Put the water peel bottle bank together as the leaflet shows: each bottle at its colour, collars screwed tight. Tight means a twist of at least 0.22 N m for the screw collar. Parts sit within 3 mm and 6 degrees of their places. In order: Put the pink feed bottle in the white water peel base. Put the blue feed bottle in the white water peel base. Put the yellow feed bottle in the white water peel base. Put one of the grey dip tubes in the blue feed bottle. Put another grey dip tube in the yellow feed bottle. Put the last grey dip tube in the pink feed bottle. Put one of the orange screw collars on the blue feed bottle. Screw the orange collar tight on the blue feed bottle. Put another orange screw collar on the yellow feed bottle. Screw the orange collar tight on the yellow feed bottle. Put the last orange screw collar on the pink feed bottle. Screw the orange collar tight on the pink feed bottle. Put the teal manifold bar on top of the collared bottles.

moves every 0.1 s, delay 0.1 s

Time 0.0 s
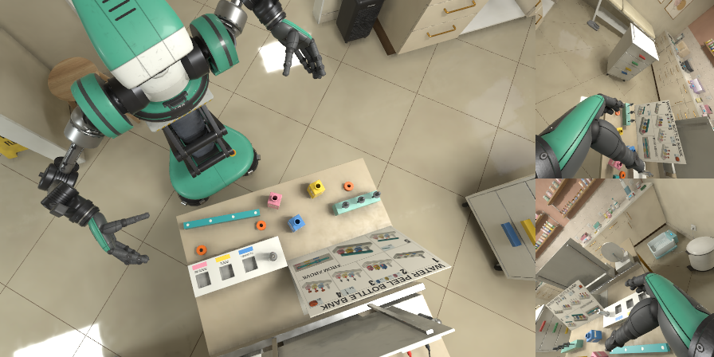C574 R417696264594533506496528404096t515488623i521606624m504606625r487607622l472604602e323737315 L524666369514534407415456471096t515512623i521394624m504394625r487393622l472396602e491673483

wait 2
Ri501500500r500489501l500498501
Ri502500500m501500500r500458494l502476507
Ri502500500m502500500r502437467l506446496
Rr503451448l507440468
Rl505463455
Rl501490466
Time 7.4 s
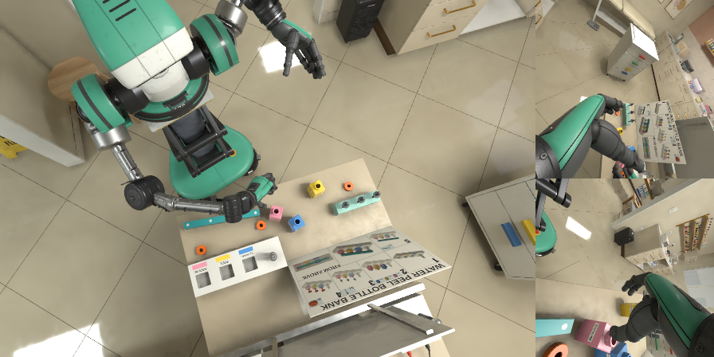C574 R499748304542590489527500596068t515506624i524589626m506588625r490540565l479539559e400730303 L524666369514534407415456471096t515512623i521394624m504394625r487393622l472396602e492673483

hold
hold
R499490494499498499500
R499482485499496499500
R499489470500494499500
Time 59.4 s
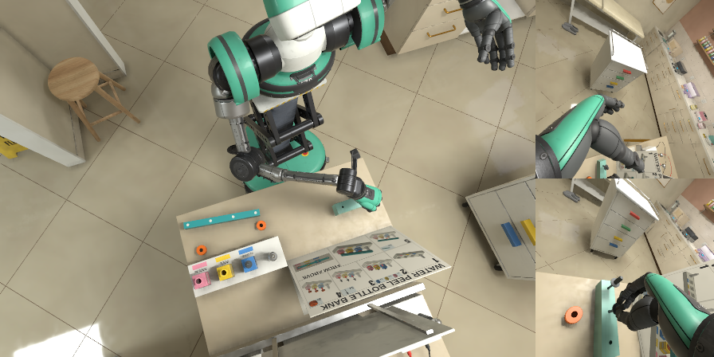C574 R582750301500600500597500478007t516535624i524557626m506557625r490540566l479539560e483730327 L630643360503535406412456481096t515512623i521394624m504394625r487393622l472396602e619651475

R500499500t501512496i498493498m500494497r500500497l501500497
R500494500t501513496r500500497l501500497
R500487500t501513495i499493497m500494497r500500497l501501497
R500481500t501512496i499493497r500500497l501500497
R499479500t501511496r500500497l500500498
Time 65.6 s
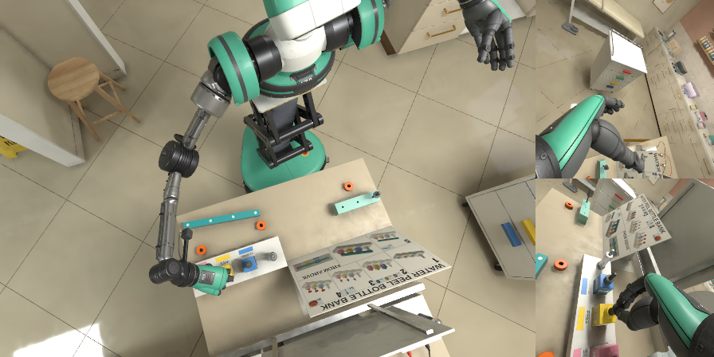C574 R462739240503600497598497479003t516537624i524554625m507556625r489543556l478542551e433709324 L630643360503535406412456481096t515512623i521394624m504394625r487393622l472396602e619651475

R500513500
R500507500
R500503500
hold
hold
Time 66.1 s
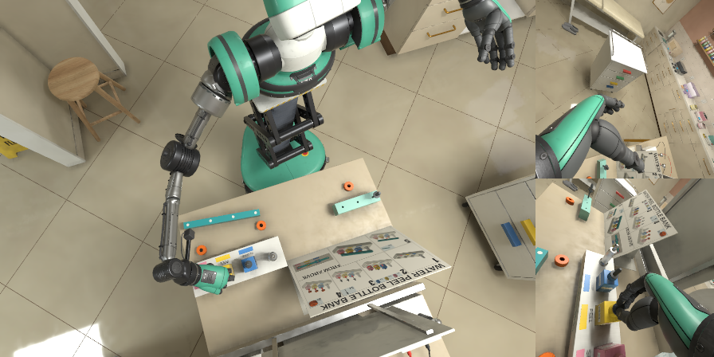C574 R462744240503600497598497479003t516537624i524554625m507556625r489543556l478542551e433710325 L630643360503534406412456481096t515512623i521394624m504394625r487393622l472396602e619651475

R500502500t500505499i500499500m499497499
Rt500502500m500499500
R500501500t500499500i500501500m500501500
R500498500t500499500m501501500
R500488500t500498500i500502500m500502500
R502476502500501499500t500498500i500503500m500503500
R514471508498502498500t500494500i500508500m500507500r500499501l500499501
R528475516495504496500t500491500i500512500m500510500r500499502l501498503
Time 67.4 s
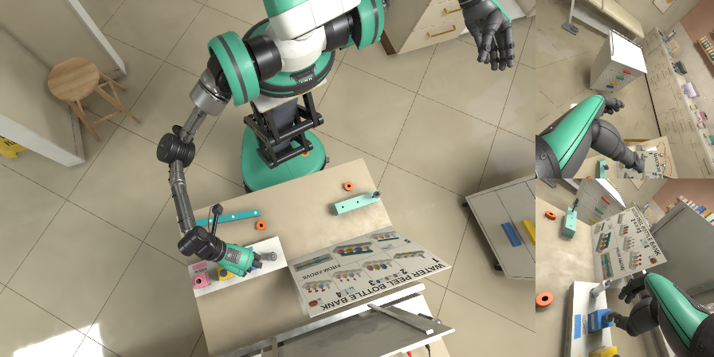C574 R485731252510598485594485470027t515526624i524568625m506568625r490540564l479540557e427717334 L630643360503535406412456481096t515512623i521394624m504394625r487393622l472396602e619651475

R551497527494505494500r500500502
R550497526493505494500
R550498526493505495500l501500501
R551499526494505495500
R551499526494505495500t500497500i500503500m500503500
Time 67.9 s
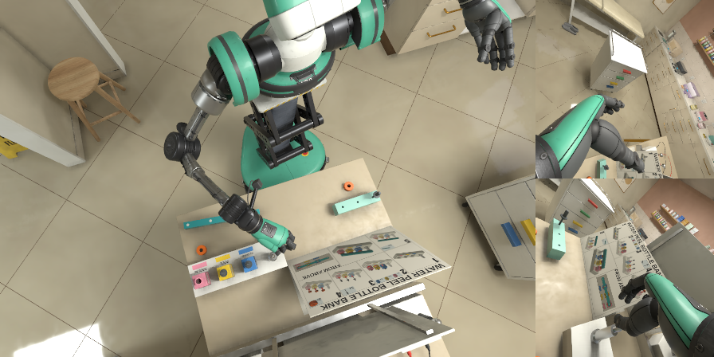C574 R512730264516595472589474463028t515526624i524568625m506568625r490540566l479539559e429725340 L630643360503535406412456481096t515512623i521394624m504394625r487393622l472396602e619651475

R551499526495505496500
R551500526498505497500t500497500
R552500524502505499500e540517490
R552501523506505502500e548514485
R552501523508505503500
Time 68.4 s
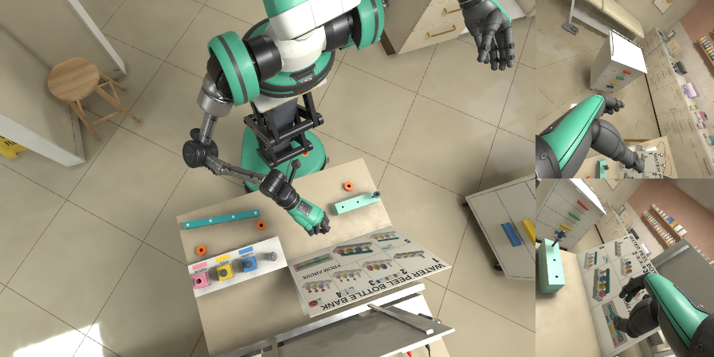C574 R538731277517593468584469456034t515522624i524571625m506571625r490540566l479540559e442733338 L630643360503535406412456481096t515512623i521394624m504394625r487393622l472396602e619651475

R552502524509506503500
R551502524509506503500
R551503524508505504500
R551503523508505504500
R552504524509505503500e550490494
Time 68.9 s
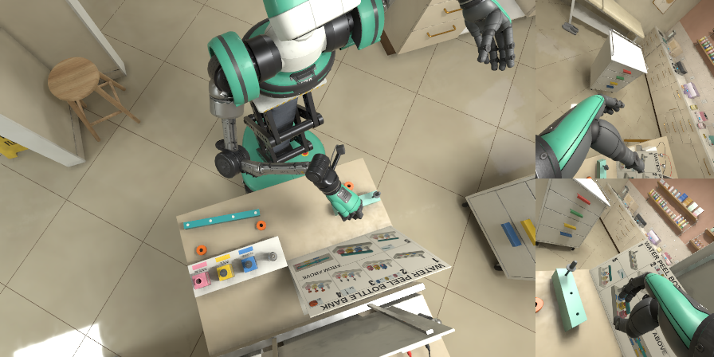C574 R564733290508598482581483444034t515522624i524571625m506571625r490540566l479540559e470736332 L630643360503535406412456481096t515512623i521394624m504394625r487393622l472396602e619651475

R552504524509505503500e542480487
R551505524509506503500e537472482
R549508522509506503500e538474488
R544512520508505503500e538483501
R531517514505503502500e526495508
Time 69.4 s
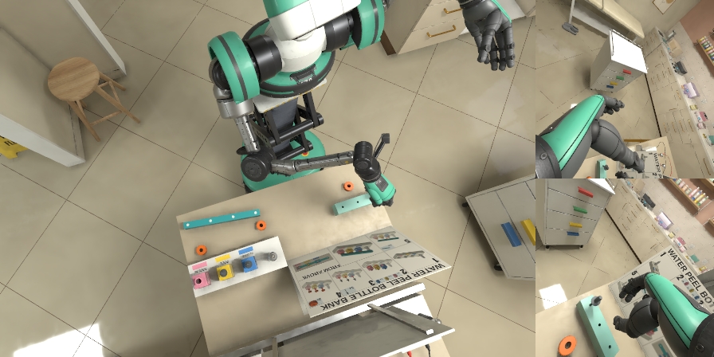C574 R590736302500600497575498434034t515522624i524571625m506571625r490540566l479540559e493726326 L630643360503535406412456481096t515512623i521394624m504394625r487393622l472396602e619651475

R517520508e510503508
R506516503
R501508501
hold
hold
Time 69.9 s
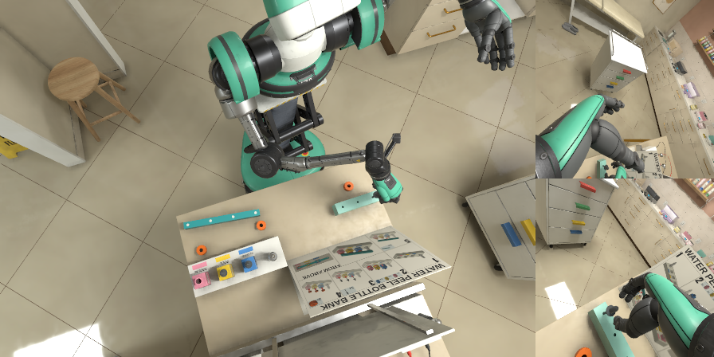C574 R596743305499600500574501432034t515522624i524571625m506571625r490540566l479540559e500725329 L630643360503535406412456481096t515512623i521394624m504394625r487393622l472396602e619651475

hold
R500508500t500503500i500499500m500499500
R500516500500500499500t500508499i499496499m500496499r500500498l500500499
R500521500t500501500i500499500m500499500r501500500l500499500
R500518500t501508499i500496500m500496499r500500499l500500499
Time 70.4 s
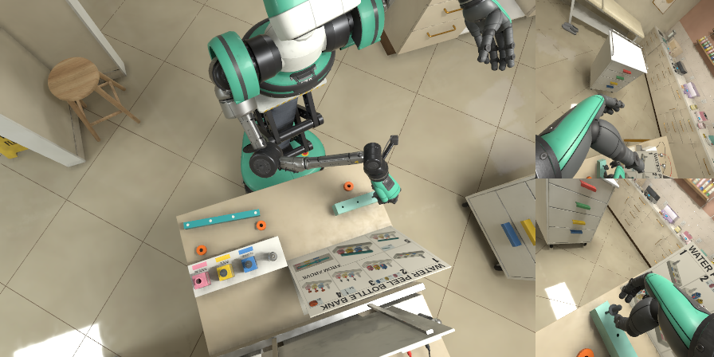C574 R597747305500600500574500432027t515527624i523569625m506569625r490540565l479539559e499726330 L630643360503535406412456481096t515512623i521394624m504394625r487393622l472396602e619652475

R500512500t500499501i500500501m500499501r500500501l500500501
Rt500503500i500498500m500498500r499500500
Rt499497500i500501500m500501500r500500501
Rt500502500i500497500m500497500
Rt500503500i500495500m500496500
hold
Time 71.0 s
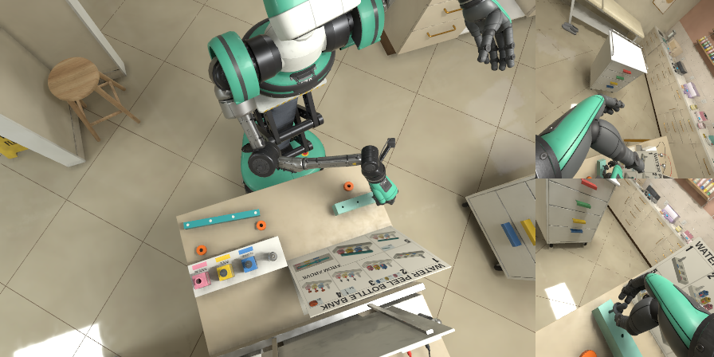C574 R597751305500600500574500432023t515529624i524566626m506566625r490540566l478539560e498728331 L630643360503535406412456481096t515512623i521394624m504394625r487393622l472396602e619652475

Rt500504500i500495500m500495500
Ri500495500m500495500
Rt500503500i500495500m500495500
Rt500503500i500495500m500495500
Rt500503500i500497500
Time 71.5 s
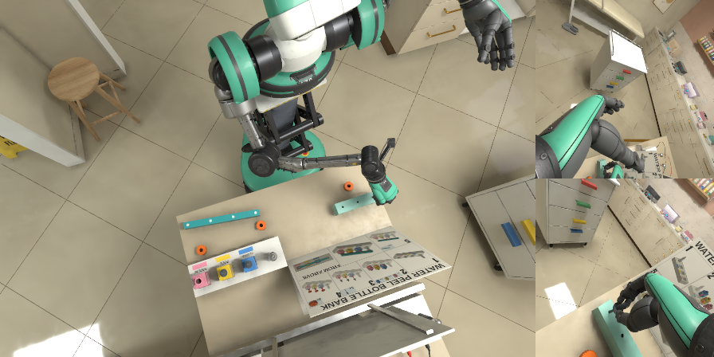C574 R597751305500600500574500432008t516534624i524557626m506558625r490540566l478539560e498728331 L630643360503535406412456481096t515512623i521394624m504394625r487393622l472396602e619652475

Rt499500500i500499500m500499500
Rt500507497i499496498m500497498r500500498l500500499
R500499500t501514495i498493497m499494497r500500497l501500497
R500493500r500500497
R499487500t502514495i499493497m499494497r500500497l501501497
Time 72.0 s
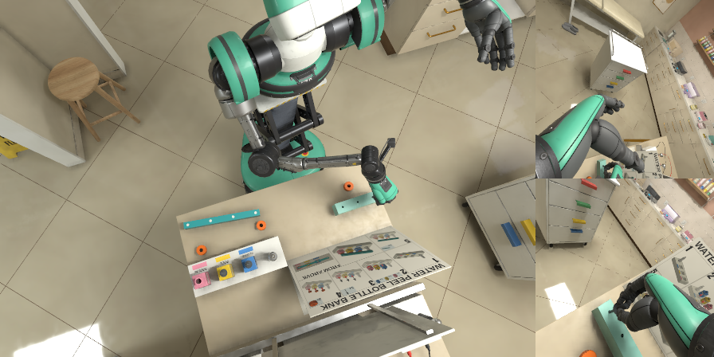C574 R597751305500600500574500432004t515537623i523555625m506556625r490540564l479539558e498728331 L630643360503535406412456481096t515512623i521394624m504394625r487393622l472396602e619652475

R499481500t502514495i499492497m500493497r500500497
R500480500r500500497l500500498
R500486501t501514495r500500497l500500498
R500494500l500500498
Rr500501497l500501498
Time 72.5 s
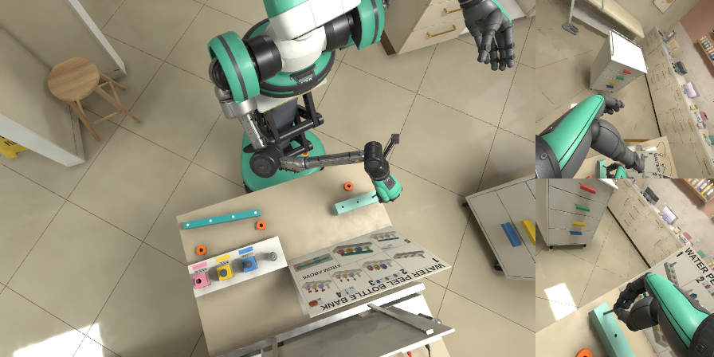C574 R597743305500600500574500432002t516538623i524555625m506555625r490540560l479540554e499726329 L630643360503535406412456481096t515512623i521394624m504394625r487393622l472396602e619652475

Rl500501498
R500498501t500513496r500501498l500501498
R500487501t500512496i498493498r500501498
R498474499l500501499
R487468494498500499500t500511496i499494498m500494497r499501499e493486484
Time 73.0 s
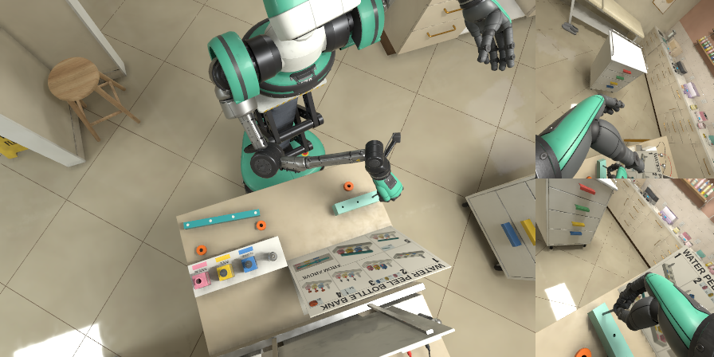C574 R597740305500600500574500432003t516538623i524555625m506556625r490542556l478541551e500725329 L630643360503535406412456481096t515512623i521394624m504394625r487393622l472396602e619652475

R474470490496500498500t500510497m500495498r499502499e478488480
R460477483494500498500t500509497i499495498e466499485
R453483480493500497500t500508497i498496498r500501500
R449489479493500497500t500507498m500496498
R449490479494500497500i499496499
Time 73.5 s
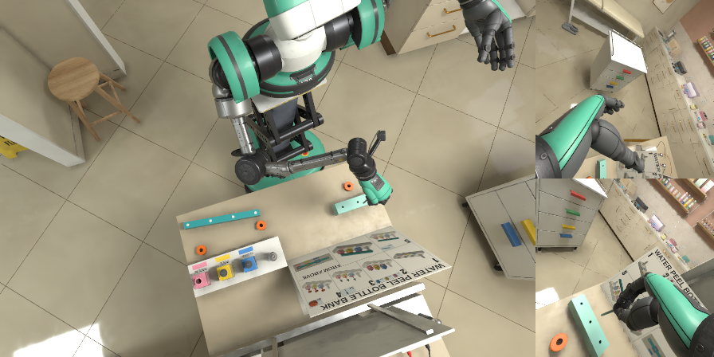C574 R580727298505599490573490433003t516537624i524555625m506556625r490543556l478542551e488723322 L630643360503535406412456481096t515512623i521394624m504394625r487393622l472396602e619652476

R450490478494500498500t500508498
R450490477494500498500t500509497
R450490478494500498500t500508497
R450490478494500498500t500507497
R450490478494501498500t499506498i499497498m499497498
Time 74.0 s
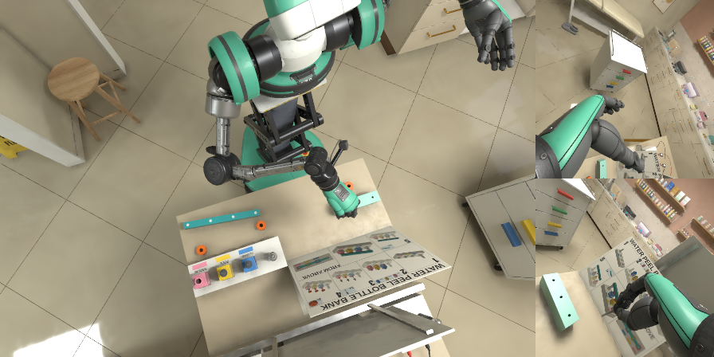C574 R555722286510597479573479435003t516537624i524555625m507556625r490543556l478542551e463725322 L630643360503535406412456481096t515512623i521394624m504394625r487393622l472396602e619652476

R449491478494501497500m499496498
R450491479493500497500t500508497i499496498e445487516
R450492478493500497500t501511496i499495498m500494497
R450492478494500498500t501513496i498494498m500493497
R449493478496500498500t501513496i498493498
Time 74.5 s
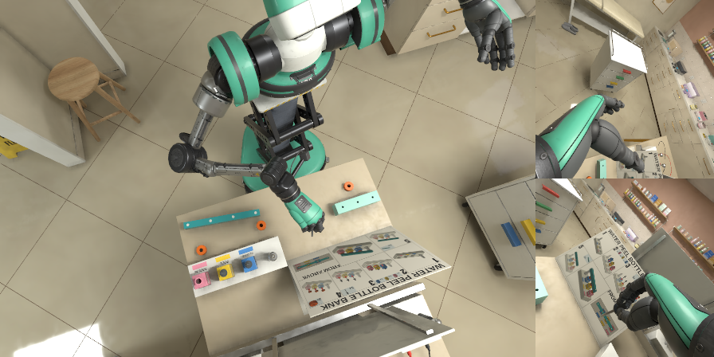C574 R529717274515594468571467438002t515538623i524554625m506556625r490543556l478542551e436720329 L630643360503534406412456481096t515512623i521394624m504394625r487393622l472396602e619652476

R450493477499500500500m500492497
R450493476504500502500
R451493475506501503500t500511496m500494497
R451493475507501503500t500509497i499495498e486485508
R450494476507500504500t500508497i499496498m499495497e491490505
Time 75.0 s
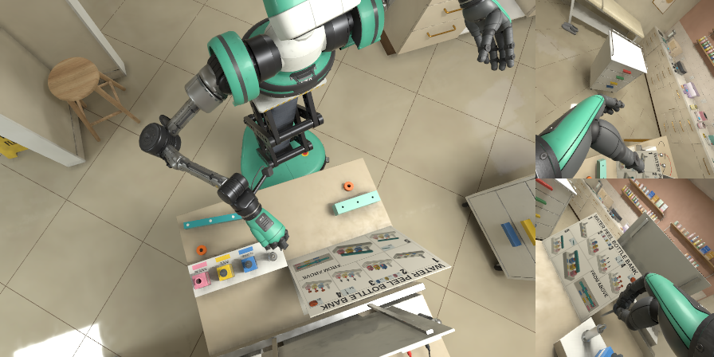C574 R504713263514595470571470437002t516538624i524554625m506556625r490543556l478542551e417707338 L630643360503534406412456481096t515512623i521394624m504394625r487393622l472396602e619652476

R450494476507500504500t499507498m499496498
R450495476507500504500t499506498
R450494476507500503500t500508498i499496499m500495498
R450495476507500503500t500509497
R451495476507501504500i499495499
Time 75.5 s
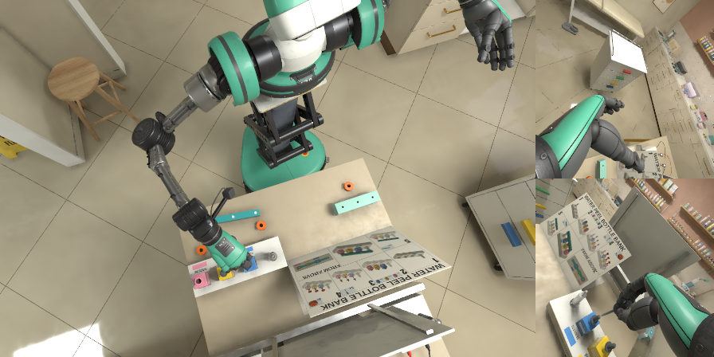C574 R478710251509598483573482434003t515537624i524554625m506556625r490543556l478542551e414702339 L630643360503535406412456481096t515512623i521394624m504394625r487393622l472396602e619652475

R451495475507501504500
R451495475507500504500t500507498
R450495475507500504500i499496498m500495498
R453496476507500504500t500506498m500496498
R463500481505500503500t500505499i499498499
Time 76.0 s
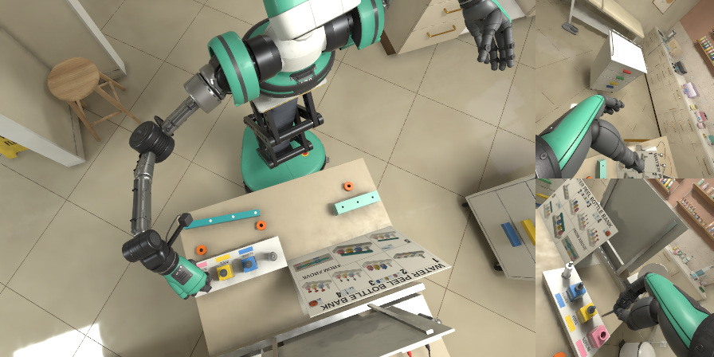C574 R452708239503600496573495432003t515537624i524554625m506556625r490543556l478542551e417694332 L630643360503534406412456481096t515512623i521394624m504394625r487393622l472396602e619652475

R475503487503500502500m500497499
R486503493t500506498m500496498r500500501
R494501497m500497499l501499501
Rt499505498r500499501
Rt499504499
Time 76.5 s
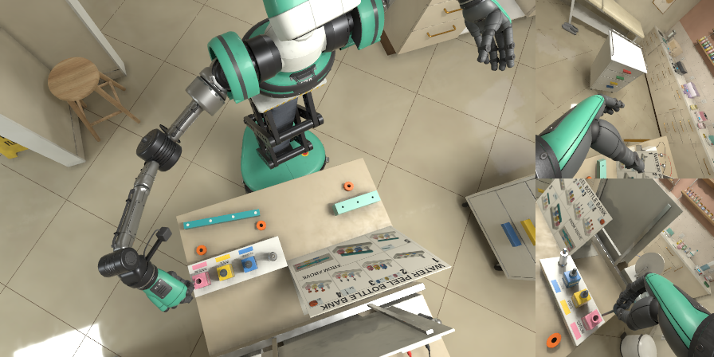C574 R442709234501600500574499432003t515537624i524554625m506556625r490543557l478542551e423693325 L630643360503535406412456481096t515512623i521394624m504394625r487393622l472396602e619652475

Rt499505498m500496498
Rt500506498
hold
Rt500507498i499497499m500496498
R500502500i499496499m500495498r500501499
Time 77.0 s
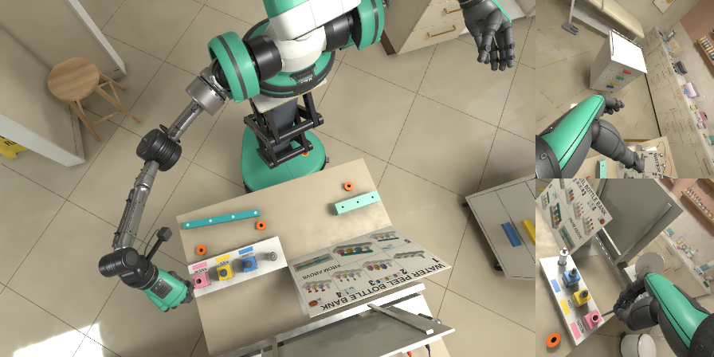C574 R442709234501600499574499432003t515537624i524554625m506556625r490542557l479541552e423693325 L630643360503535406412456481096t515512623i521394624m504394625r487393622l472396602e619652475

R500510500l500501499
R500520500499500501500
R500527500i499497499m500496498
R501530501499500500500
R501528500t500506499
